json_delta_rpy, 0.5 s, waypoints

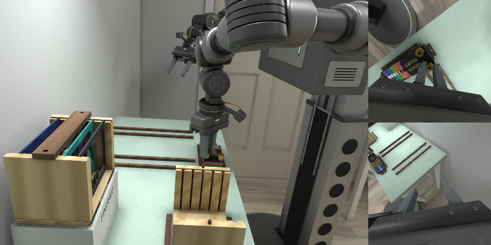R 414 -366 167, 50 50 -71, 71 -71 1, 63. L 419 163 54, 0 0 -100, 85 53 0, 17. Camera 662 876 441, -22 -90 -37, -98 21 6

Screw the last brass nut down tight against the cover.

{"right": {"position": {"x": 0.2, "y": 0.1, "z": 0.3}}, "left": {"position": {"x": 0.0, "y": -0.1, "z": -0.1}, "rotation": {"roll": -0.1, "pitch": 0.1, "yaw": -64.1}, "grip": 0.09}}
